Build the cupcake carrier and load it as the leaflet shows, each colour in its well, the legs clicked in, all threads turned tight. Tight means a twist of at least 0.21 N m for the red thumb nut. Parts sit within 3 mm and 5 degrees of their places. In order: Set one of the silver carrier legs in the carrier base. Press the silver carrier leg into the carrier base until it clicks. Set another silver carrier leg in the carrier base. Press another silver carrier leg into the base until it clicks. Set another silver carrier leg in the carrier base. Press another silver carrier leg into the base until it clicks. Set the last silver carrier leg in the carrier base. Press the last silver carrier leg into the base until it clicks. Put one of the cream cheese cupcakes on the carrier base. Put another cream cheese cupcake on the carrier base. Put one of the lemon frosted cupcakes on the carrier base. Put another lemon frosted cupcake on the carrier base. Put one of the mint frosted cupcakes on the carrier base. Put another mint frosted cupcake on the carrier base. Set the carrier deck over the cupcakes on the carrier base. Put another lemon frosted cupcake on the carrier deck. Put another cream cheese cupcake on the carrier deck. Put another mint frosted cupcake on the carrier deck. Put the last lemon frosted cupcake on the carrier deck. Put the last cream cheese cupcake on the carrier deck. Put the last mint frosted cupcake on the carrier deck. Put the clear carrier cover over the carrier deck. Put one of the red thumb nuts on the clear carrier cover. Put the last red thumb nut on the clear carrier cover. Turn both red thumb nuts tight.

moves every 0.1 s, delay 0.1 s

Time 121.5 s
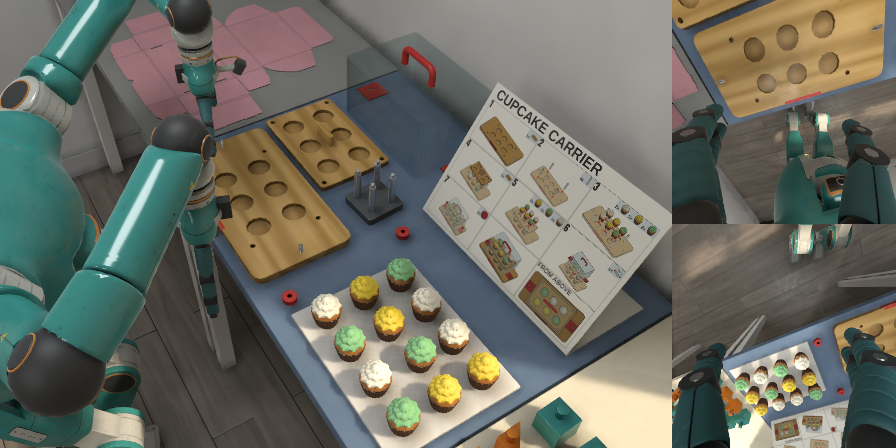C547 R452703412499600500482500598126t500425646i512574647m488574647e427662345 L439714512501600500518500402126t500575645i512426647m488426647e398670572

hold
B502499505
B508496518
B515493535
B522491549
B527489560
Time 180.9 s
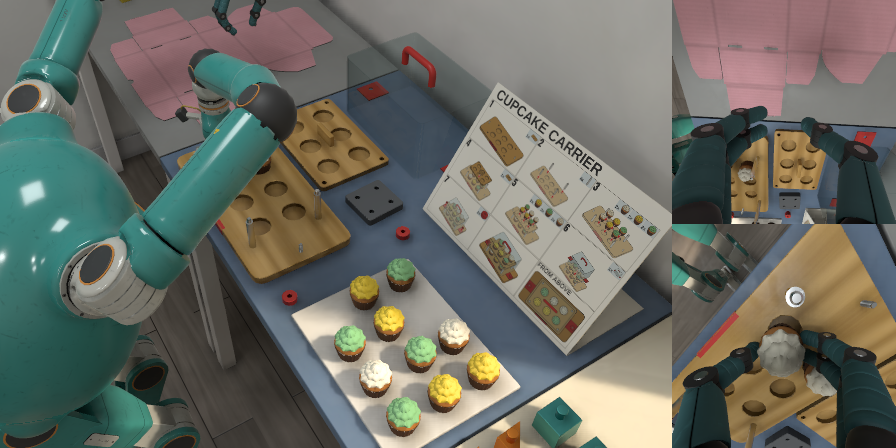C547 R442751522500600500516500599041t500467645i512525646m488525646e474670459 L446716606500600500586500551037t500528646i512474647m488474647e378676581

R500500500
hold
R500501500
R500505502
R499509504
R499510503
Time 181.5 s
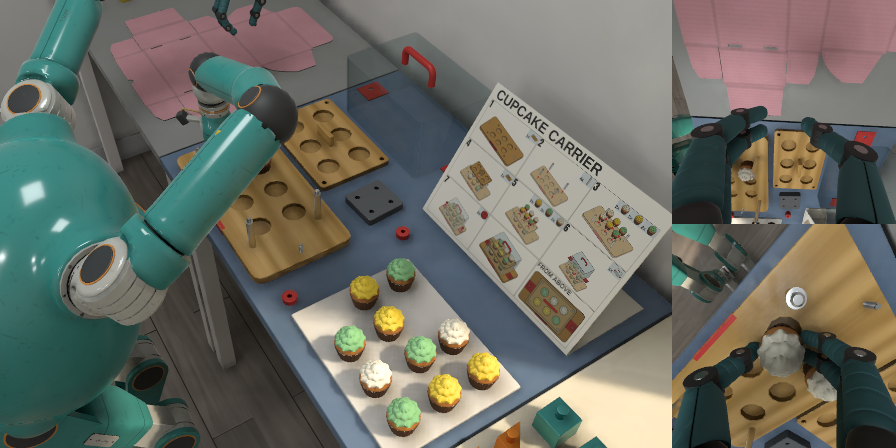C547 R442752522500600500516500599041t500467645i512525646m488525646e474671460 L446716606500600500586500551037t500528646i512474647m488474647e378676581

R499509501
R500506500
R500504500
hold
hold
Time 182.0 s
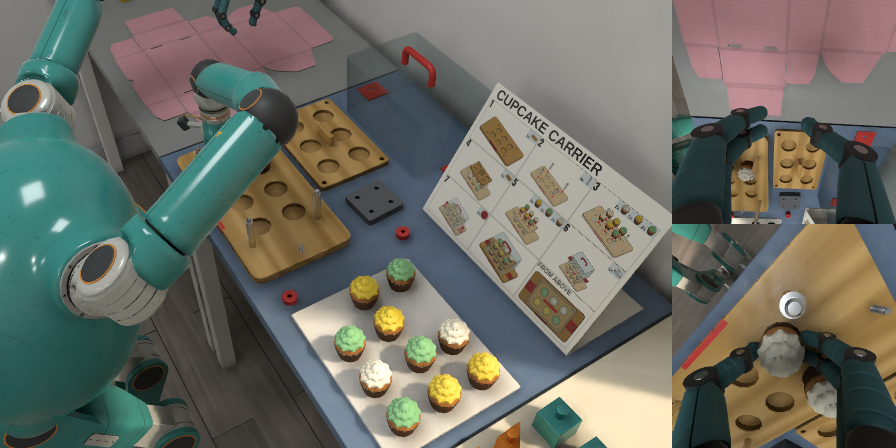C547 R442756523500600500516500599041t500467645i512525646m488525646e474673461 L446716606500600500586500551037t500528646i512474647m488474647e378676581

hold
R500501500t500503500i500498500m500498500
Rt500499500i500499500m500499500
Rt500498500i500502500m500502500
Rt500497500i500503500m500503500
R500500500t500496500i500505500m500505500
R500496500t500493500i500511500m500511500
R500482500t500485500i500519500m500519500e497489496
R502468499t500479500i500524500m500524500e497482491
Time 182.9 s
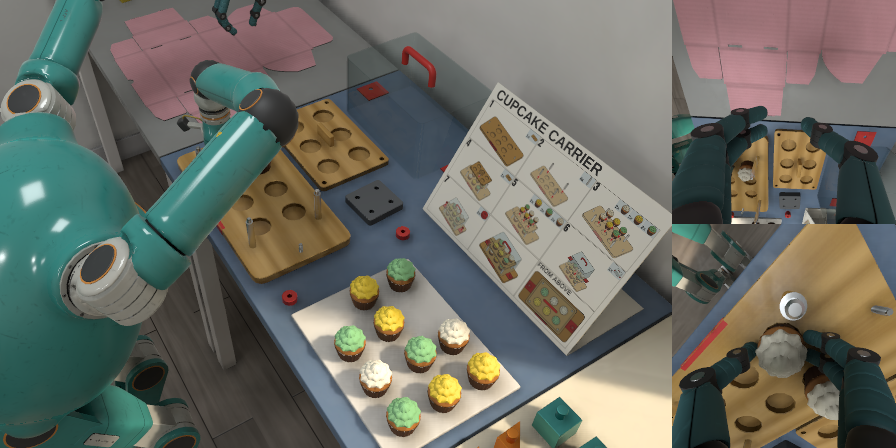C547 R442755523500600500516500599056t500460645i512533647m488533646e473671461 L446716606500600500586500551037t500528646i512474647m488474647e378676581

R509462491t500485500e503480483
R517464481t500493500m500511500e511481474
R526474471t500499500e518485466
R533486464i500502500e523491460
R536493461499501500500e523495457
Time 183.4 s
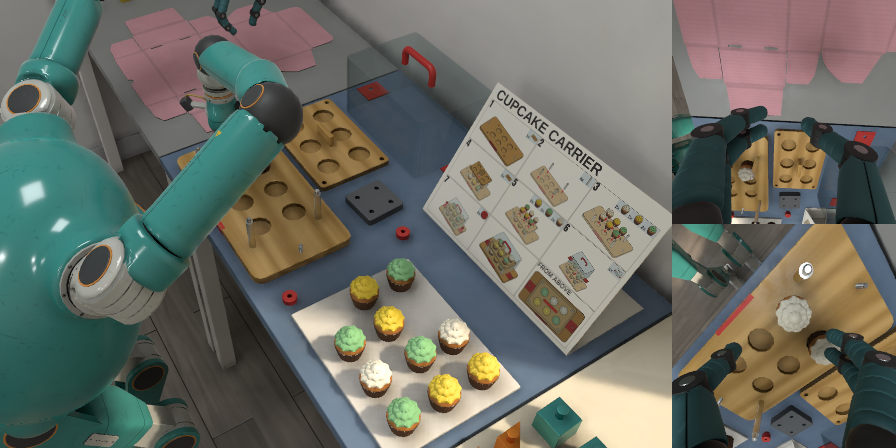C547 R450738513500600500516500599094t500444645i512554647m488555647e480662445 L446716606500600500586500551037t500528646i512474647m488474647e378676581

R536494460e521497455
R535494460500501499500e518498454
R535494460500502499500e516500453
R536497460e513503454
R537499460499501500500e510505454
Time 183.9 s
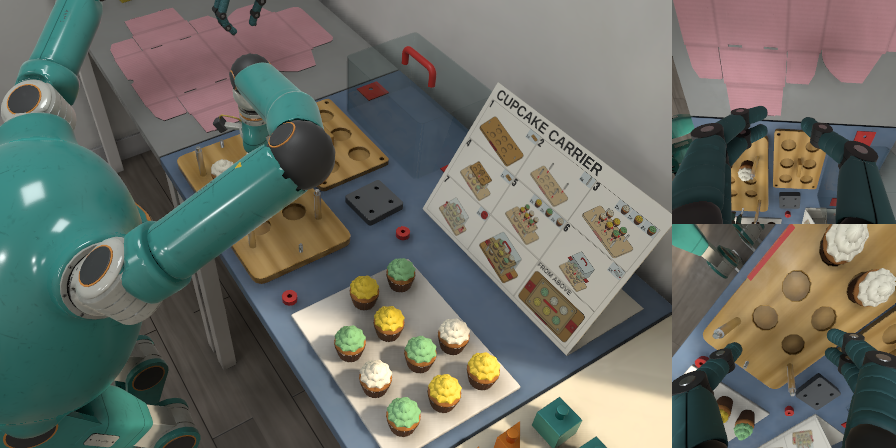C547 R469735491500600501519499598094t500444646i512555647m488555647e490662419 L446716606500600500586500551037t500528646i512474647m488474647e378676581

R536501460499501500500e508508455
R536501461e505508455
R536504460499501499500
R536506460
R536507460499501500500
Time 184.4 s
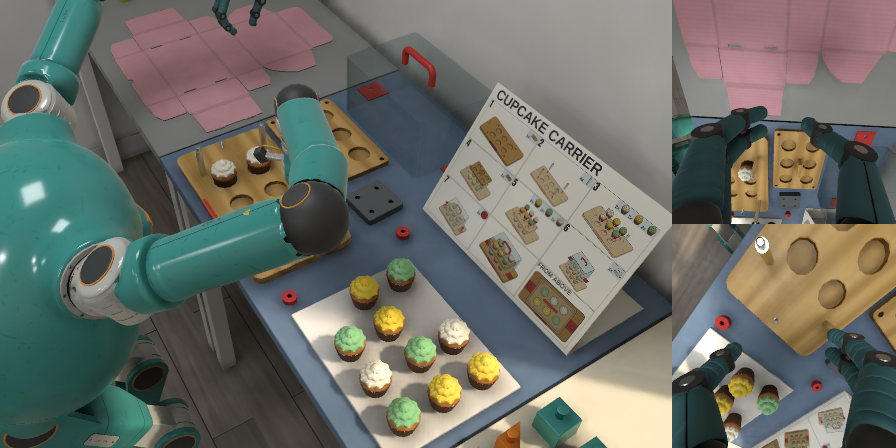C547 R488736469500600500520500598094t500444646i512555647m488555647e492667394 L446716606500600500586500551037t500528646i512474647m488474647e378676581

R535507460500502500500
R535507460e493510464
R534507462499501499500
R529506468
R522506475
